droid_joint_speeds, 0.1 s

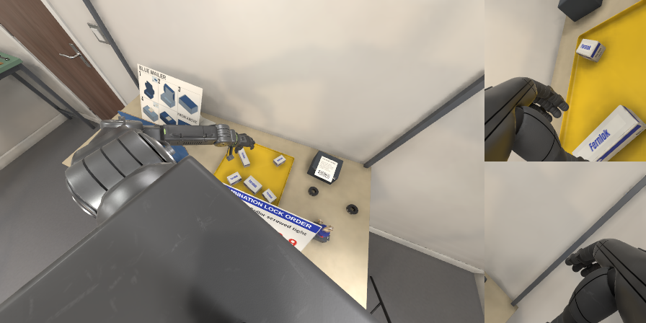R joints 36 72 -21 117 79 -54 5, 521 -280 1305, 29 18 -94, 81 47 34, 81, tips 13 -10 103, 18 89 104, 3 90 105, -11 90 102, -24 88 86. L joints -1 62 -33 106 30 -34 13, 432 330 956, 10 18 -98, -88 47 0, 61, tips 12 -2 105, 18 -76 105, 4 -76 105, -10 -76 102, -23 -78 91. Torso joints 946. Base. Head 42 60. Camera 102 44 1599, 37 33 -87, 67 -75 0

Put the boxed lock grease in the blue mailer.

[0.00, 0.00, 0.00, 0.00, 0.00, 0.00, 0.00, 0.00, 0.000, 0.000, 0.000, 0.000, 0.000, 0.000, 0.000, 0.000, 0.000, 0.000, 0.000, 0.000, 0.000, 0.000, 0.000, 0.03, -0.20, -0.09, -0.29, -0.08, 0.16, -0.11, 0.36, 0.000, 0.000, 0.000, 0.000, 0.000, 0.000, 0.000, 0.000, 0.000, 0.000, 0.000, 0.000, 0.000, 0.000, 0.000, 0.000, 0.000, 0.000, 0.00, 0.00, 0.00]
